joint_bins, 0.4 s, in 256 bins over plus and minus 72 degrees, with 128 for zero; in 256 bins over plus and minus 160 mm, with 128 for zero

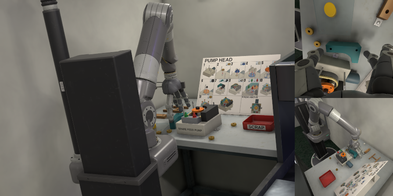R joints 10 34 28 97 -36 63 4, 616 115 65, 0 0 -100, 100 8 0, 126, tips 0 -76 176, 30 116 164, 0 74 178, -30 112 167. Torso joints 655. Camera -987 -661 597, 84 48 -24, 46 -87 -16

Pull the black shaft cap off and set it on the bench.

134 122 128 133 130 129 120 214 128 128 128 128 133 123 128 128 128 128 134 124 128
